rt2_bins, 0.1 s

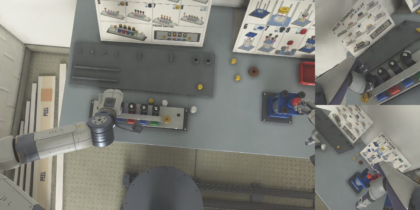R 439 -373 233, 0 0 -100, 95 30 0, 96, tips 15 -12 123, 21 106 124, 4 106 125, -13 107 122, -28 104 102. L 468 223 114, 2 0 -100, -100 0 -2, 14, tips 15 -26 124, 15 -64 125, 6 -45 62, -10 -43 56, -22 -42 51. Camera 325 86 1078, 16 0 -99, 9 -100 1

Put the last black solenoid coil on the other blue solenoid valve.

0 128 128 128 128 128 128 0 128 128 128 128 128 128 128 128 128 128 128 128 128 128 128 128 128 125 128 128 128 223 128 131 129 128 125 129 128 128 128 128 128 128 128 128 128
